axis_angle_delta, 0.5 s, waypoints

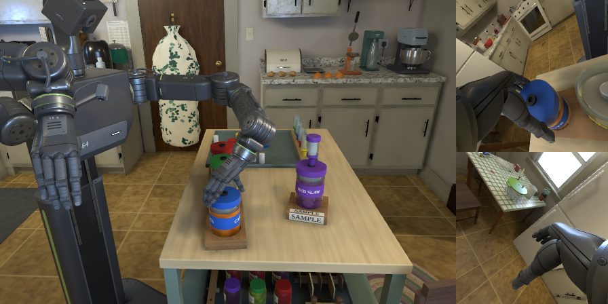R 478 -309 1185, 0 0 -100, 79 -62 0, 81, tips 13 -10 103, 18 89 104, 3 90 105, -11 90 102, -24 88 86. L 518 65 986, -1 0 -100, 48 88 0, 81, tips 15 17 100, 17 -95 102, 2 -97 102, -11 -95 100, -24 -91 84. Base. Camera 957 -577 1447, -51 77 -39, 84 54 -2

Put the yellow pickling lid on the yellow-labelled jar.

right position: 0.0 0.0 0.0; rotation: -0.17 0.25 0.95 0.8
left position: -0.1 1.1 3.0; rotation: 0.47 -0.59 -0.65 0.1; thumb: -0.2 -0.7 0.1; index: 0.1 0.4 0.0; middle: 0.1 0.3 0.0; ring: 0.0 -0.3 -0.3; little: 0.0 -0.5 -0.3
base: 0.0 0.0 0.0
